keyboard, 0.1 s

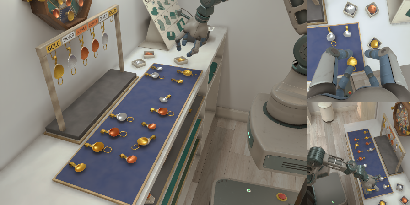R 141 502 1158, -29 92 27, 93 21 30, 53, tips 0 -36 158, 36 0 157, 0 36 157, -36 0 157. Base. Camera 631, -1 57 82, 100 2 0

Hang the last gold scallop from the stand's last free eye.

> d2 f16 s8 k4 q2 l4
